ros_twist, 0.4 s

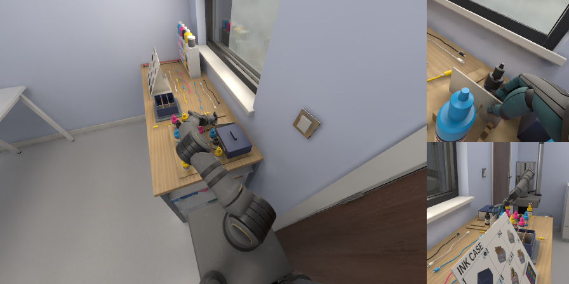R 667 -71 64, 40 -7 -92, 15 -98 14, 0, tips 13 32 105, 20 45 105, 6 41 106. Base. Camera 12 134 710, 59 -21 -78, -33 -94 0

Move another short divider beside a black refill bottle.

twist: {linear: {x: -0.001, y: -0.001, z: -0.008}, angular: {x: 0.00, y: 0.00, z: 0.00}}
gripper: {position: 0.000}
thumb: {thumb_x: -0.002, thumb_y: -0.027, thumb_z: 0.010}
index: {index_x: 0.002, index_y: 0.008, index_z: 0.004}
middle: {middle_x: 0.004, middle_y: 0.013, middle_z: 0.007}
cmd_vel: {linear: {x: 0.000, y: 0.000}, angular: {z: 0.000}}
